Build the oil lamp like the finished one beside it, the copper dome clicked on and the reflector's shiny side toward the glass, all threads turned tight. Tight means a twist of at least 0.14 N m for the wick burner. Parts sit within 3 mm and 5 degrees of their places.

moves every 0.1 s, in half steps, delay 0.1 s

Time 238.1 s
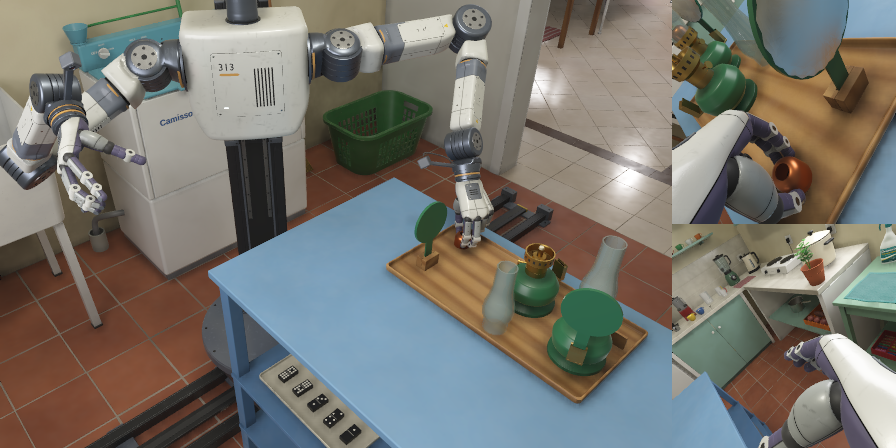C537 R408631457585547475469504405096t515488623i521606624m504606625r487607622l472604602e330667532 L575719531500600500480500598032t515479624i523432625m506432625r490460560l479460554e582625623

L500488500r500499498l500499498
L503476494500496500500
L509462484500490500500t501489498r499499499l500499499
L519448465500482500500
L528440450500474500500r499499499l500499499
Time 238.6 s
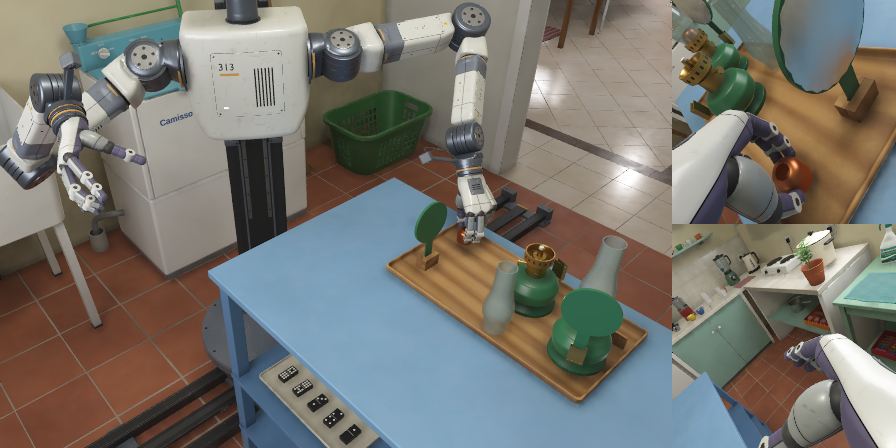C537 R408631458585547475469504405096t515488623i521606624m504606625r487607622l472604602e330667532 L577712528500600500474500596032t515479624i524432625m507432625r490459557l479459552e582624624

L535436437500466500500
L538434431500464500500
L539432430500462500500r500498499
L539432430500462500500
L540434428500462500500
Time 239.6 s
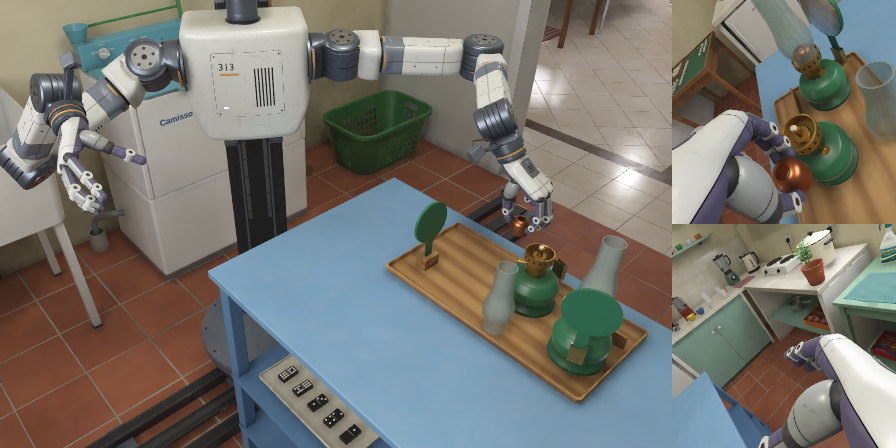C537 R408631457584547475469504405096t515488623i521606624m504606625r487607622l472604602e330667532 L596682495499600499424500564032t515479624i524432625m507432625r490457556l478458551e586633598

L536484435500470500500
L528496452499478499500t501487498i499507499m500506498
L516506474499486499500t501486497i499507498m500507497
L507506490t500490498i499506498m500505498
L501504499
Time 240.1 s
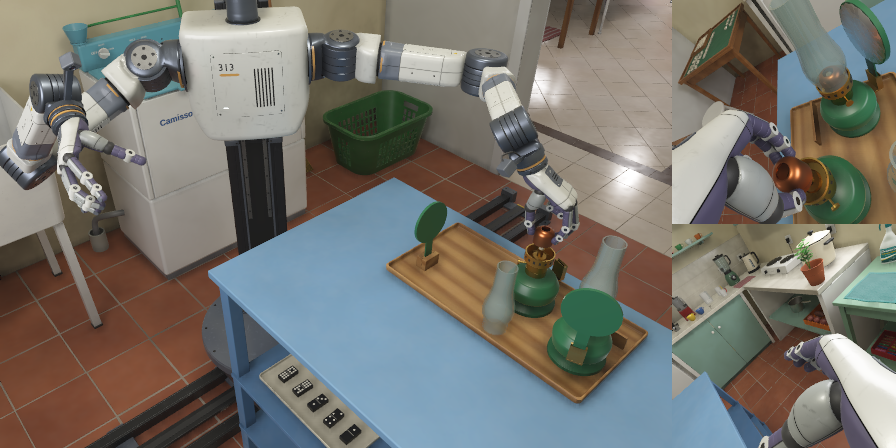C537 R408631457585547475469504405096t515488623i521606624m504606625r487607622l472604602e330667531 L603679483499600499412500547032t516479624i524432626m506432625r490457556l478458551e585635579

L500502500t500489498i499505499
hold
hold
hold
L500502500
L500504500501500499500
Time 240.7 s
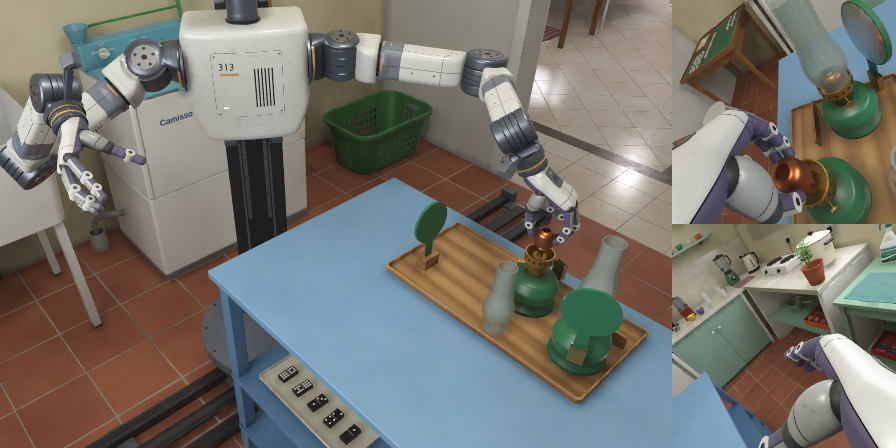C537 R408631457585547475470504405096t515488623i521606624m504606625r487607622l472604602e330667532 L603680483500600499412500547032t515479624i523432625m506432625r490457556l478458551e585635579

L500508500
L497512500
L497516500
L500518500
L500520500
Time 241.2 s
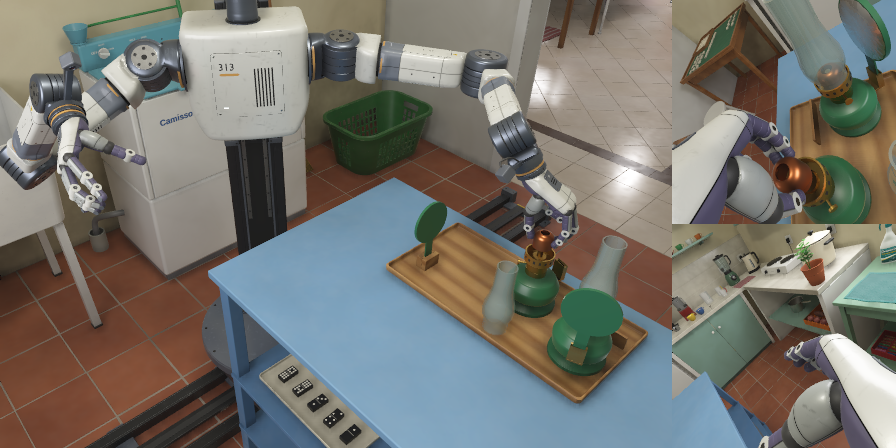C537 R408631457585547475470504405096t515488623i521606624m504606625r487607622l472604602e330667532 L603683483500600500412500547032t515479624i523432625m506432625r490457556l478458551e584636579

L500522500
L500520500
L500520500
L500514500
L500510500
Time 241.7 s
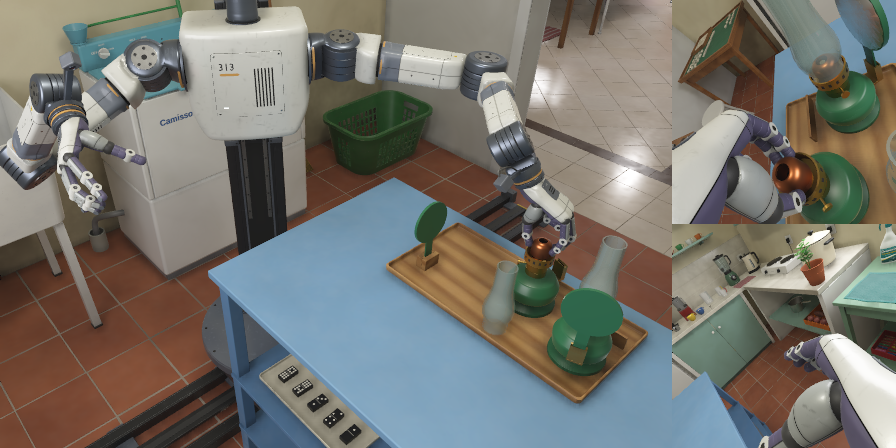C537 R408631457585547475469504405096t515488623i521606624m504606625r487607622l472604602e330667532 L603687483500600500412500547032t515479624i523432625m506432625r490457556l478458551e584637579

hold
L500504500
Lt500487498i500506499m500506499
Lt500486497m500506498
Lt500485497i499507498m500507498
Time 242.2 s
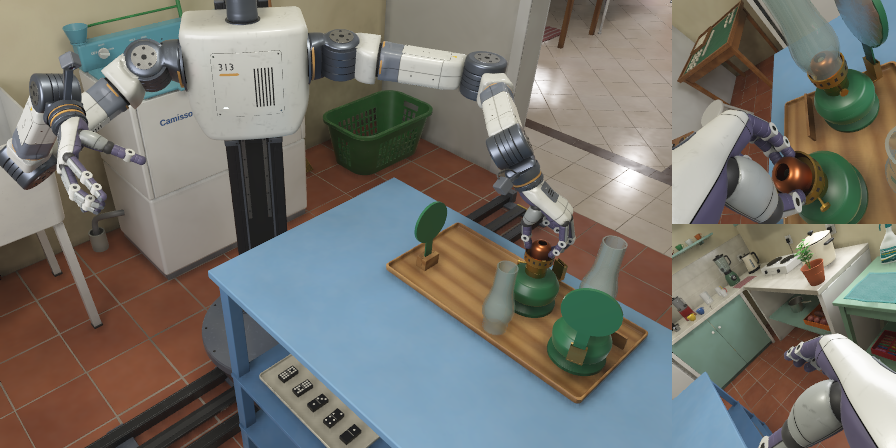C537 R408631458585547475470504405096t515488623i521606624m504606625r487607622l472604602e330667532 L603688483500600500412500547032t515479624i524432626m506432626r490457556l478458551e584637579

Lt500492499i499504499m500504499
Lt500501500i499500500m499500500
Lt500503500i500498500m500498500
Lt500505500i500496500m500496500
L500502500t500505500i500495500m500495500
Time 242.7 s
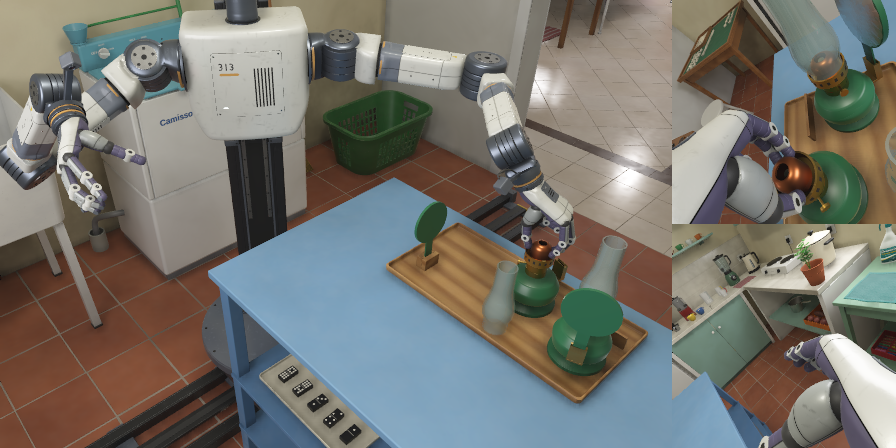C537 R408631457585547475470504405096t515488623i521606624m504606625r487607622l472604602e330667532 L603688483500600500412500547035t515481624i524431625m506430626r490457556l478458551e584637579

hold
Lt500499500i500495500m500496500
Lt500499500m500496500
L503500500i501495500
L503496500i501494501
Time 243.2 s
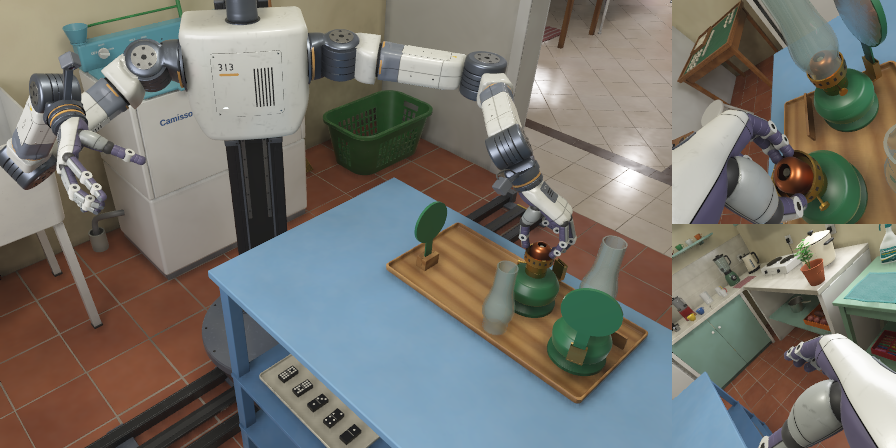C537 R408631458585547475470504405096t515488623i521606624m504606625r487607622l472604602e330667532 L602688483500600500412500547041t515483624i523428625m506427625r490457556l478458551e584637579

L501486499
L499474499i500499500m500498500r500501502l500501501
L497468500t500499500m501499500r500502504l500502504
L499472501i500501500m501500500r500503505l500501503
L499480501r500501506l501501505
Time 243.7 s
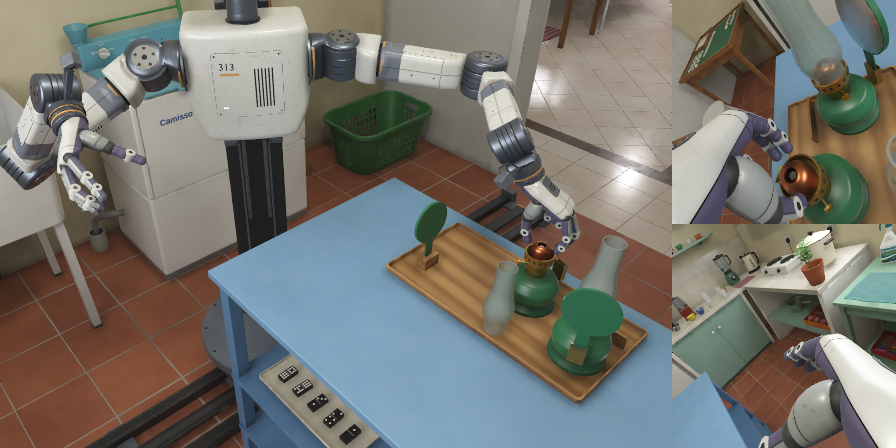C537 R408631457585547475470504405096t515488623i521606624m504606625r487607622l472604602e330667532 L602684483500600500412500547045t515483624i524423625m506423625r490458558l478459552e584637579

hold
Lr500499503l500500503
Lr500500502l500500502
Lr500500502l500500502
Lt500494500i500507500m500506500r500501502l501501502
Lt500488500i500513500m500512500
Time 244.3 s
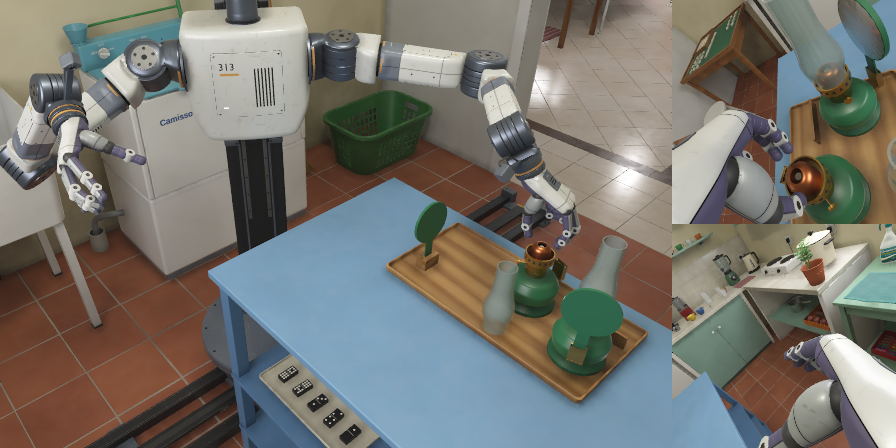C537 R408631457585547475470504405096t515488623i521606624m504606625r487607622l472604602e330667532 L602682483500600500412500547043t515482624i524424626m507424625r490459565l478460559e584636579

Li500513500m500512500
Lt500489500i500507500m500510500
Lt500497500i500505500
Lt500497500
Lt500498499i499504499m500502499
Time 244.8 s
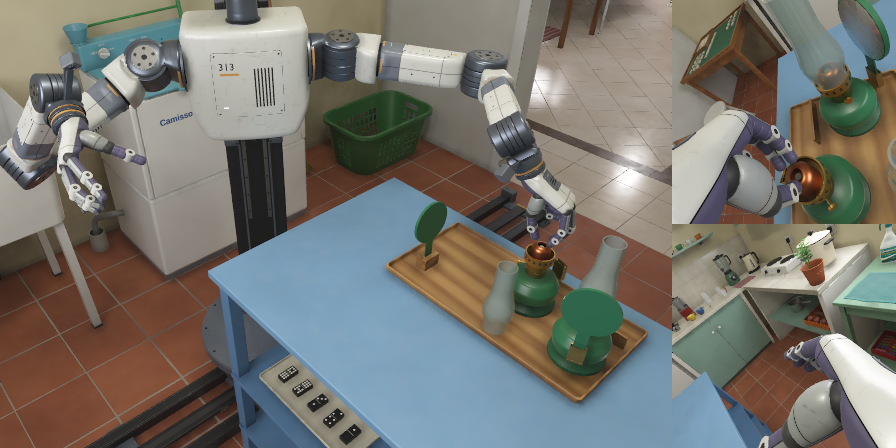C537 R408631457585547475469504405096t515488623i521606624m504606625r487607622l472604602e330667532 L602682483500600500412500547016t515469624i524438626m507438625r490460566l479461560e584636579

Lt501488496i498507497m499507497r500500498l500499498
Lt500497499i499502499m500502499r500500499l500499500
L501502499t501491498i499504499m500504499r500500498l500500498
Lt501488496i499506498m500505498r500500497l500500497
L500504500t501486495l501500497
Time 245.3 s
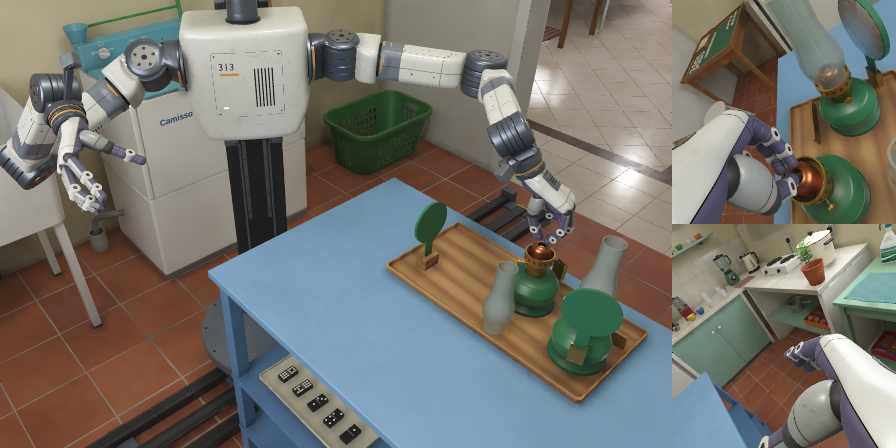C537 R408631457585547475470504405096t515488623i521606624m504606625r487607622l472604602e330667532 L602682483500600500412500547001t516460622i523444624m506444623r490460564l479461558e584636579

L500504500t499509503i501494502m500495502r500500502l500500502
Lm500493503r500500502l501501503
L500502500r500500502
L500504500r500500502l500500501
L500506500
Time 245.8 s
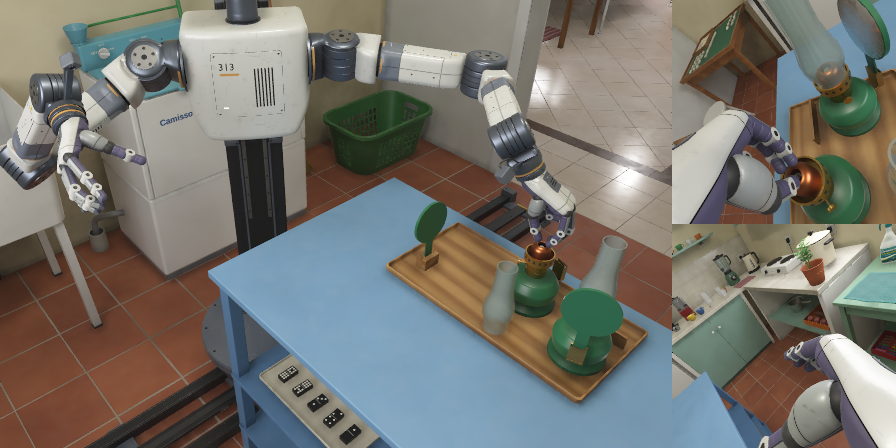C537 R408631457585547475470504405096t515488623i521606624m504606625r487607622l472604602e330667532 L602682483500600500412500547010t515465624i523440625m506440625r490460565l479461559e584636579

L500508500
L500512500
L500516500
L500522500
L500530500
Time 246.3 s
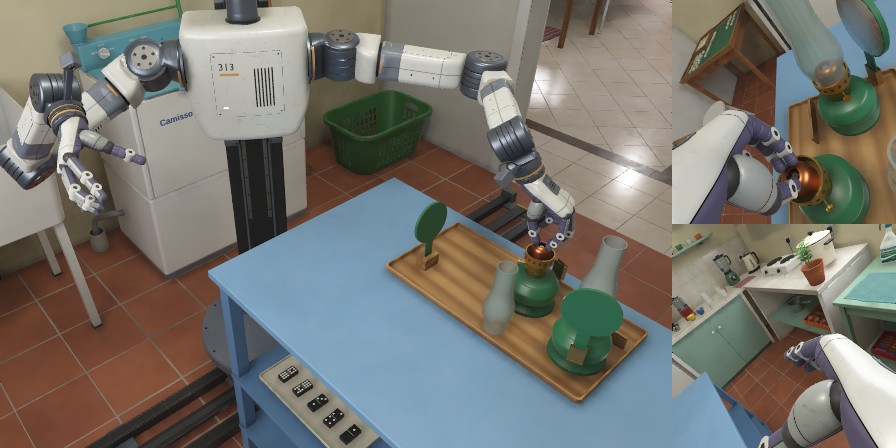C537 R408631458585547475470504405096t515488623i521606624m504606625r487607622l472604602e330667532 L602684483501600499412501547012t515466624i523440626m506439625r490460566l479461559e584637579

L500536500
L503540500504500501500
L503542500t500501501
Li501500500m500503500
Lt500503501
